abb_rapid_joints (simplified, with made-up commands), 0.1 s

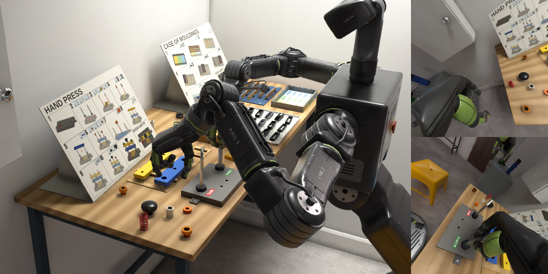R joints 83 33 -80 111 91 -61 -6, 395 13 115, 0 0 -100, 12 99 0, 6, tips 13 35 124, 21 54 125, 4 58 125, -12 51 122, -28 53 109. L joints 126 98 -92 130 79 -94 48, 343 420 231, 0 -1 -100, -94 -34 0, 26, tips 15 -18 124, 15 -75 125, 6 -43 74, -10 -40 66, -22 -39 60. Torso joints 341. Base. Camera -176 1340 828, 39 -81 -43, -90 -44 2
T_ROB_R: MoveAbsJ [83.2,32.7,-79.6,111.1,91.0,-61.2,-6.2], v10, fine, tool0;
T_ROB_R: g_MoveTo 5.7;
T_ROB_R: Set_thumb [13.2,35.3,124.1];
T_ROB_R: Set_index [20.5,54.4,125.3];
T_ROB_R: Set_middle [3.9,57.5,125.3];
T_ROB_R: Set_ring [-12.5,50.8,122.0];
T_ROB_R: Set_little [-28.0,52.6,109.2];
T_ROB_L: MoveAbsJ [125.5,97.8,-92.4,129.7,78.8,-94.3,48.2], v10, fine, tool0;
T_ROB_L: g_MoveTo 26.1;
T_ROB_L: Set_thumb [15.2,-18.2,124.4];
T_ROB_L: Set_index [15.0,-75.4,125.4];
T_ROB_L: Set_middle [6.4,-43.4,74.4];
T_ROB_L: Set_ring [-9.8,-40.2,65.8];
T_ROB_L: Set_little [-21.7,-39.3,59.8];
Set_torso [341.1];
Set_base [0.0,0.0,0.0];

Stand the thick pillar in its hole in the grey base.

T_ROB_R: MoveAbsJ [84.9,33.3,-82.2,118.0,75.5,-61.5,22.3], v300, fine, tool0;
T_ROB_R: g_MoveTo 0.0;
T_ROB_R: Set_thumb [17.2,45.3,121.1];
T_ROB_R: Set_index [20.1,49.4,123.5];
T_ROB_R: Set_middle [3.8,53.1,123.5];
T_ROB_R: Set_ring [-12.5,51.0,122.0];
T_ROB_R: Set_little [-27.9,52.6,109.2];
T_ROB_L: g_MoveTo 26.0;
T_ROB_L: Set_thumb [15.0,-17.6,124.6];
T_ROB_L: Set_index [15.1,-75.8,125.3];
T_ROB_L: Set_middle [6.4,-43.4,74.5];
T_ROB_L: Set_ring [-9.9,-40.1,65.7];
T_ROB_L: Set_little [-21.5,-39.3,59.9];
Set_base [-0.1,-0.2,0.0];
